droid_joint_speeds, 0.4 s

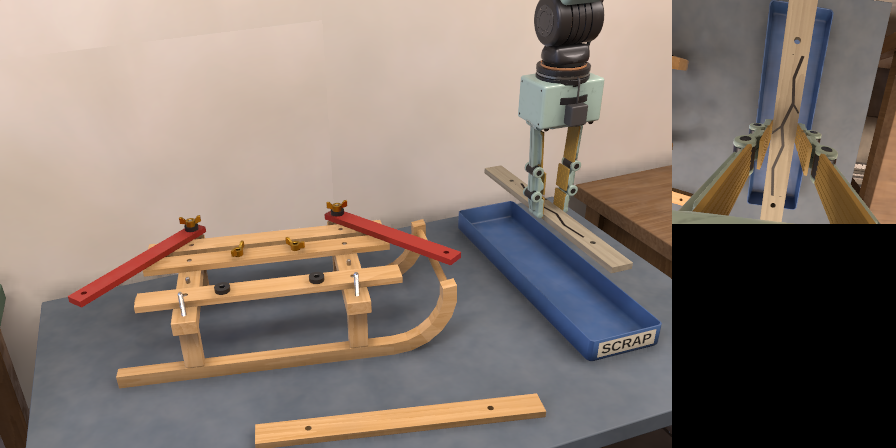R joints 22 34 124 1 22 -2, 601 -228 172, 0 1 -100, -35 -94 0, 39. Torso joints 146. Base. Camera -97 773 764, 72 -52 -47, -61 -79 -5

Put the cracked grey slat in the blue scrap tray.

[0.00, 0.23, 0.03, 0.00, -0.26, 0.01, 0.83, 0.000, 0.000, 0.000, 0.000]
